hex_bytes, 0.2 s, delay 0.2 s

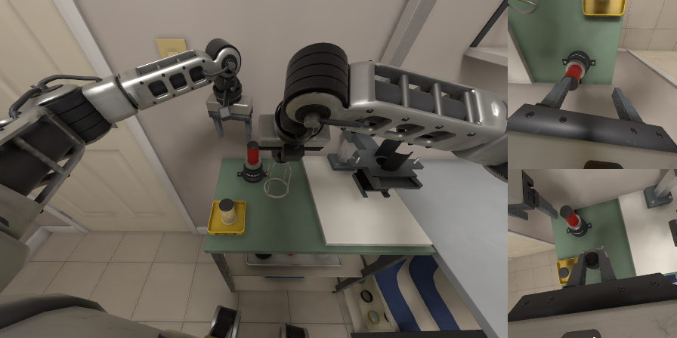R 64 246 296, 0 85 52, 100 0 0, 22. L -59 298 440, 3 99 12, -98 0 22, 77. Base. Head 11 45. Camera 506, 0 71 70, 100 0 0

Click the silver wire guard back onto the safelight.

A0873185C800800800FFF94B9BB78F7EF6CF8054C8800800800800800
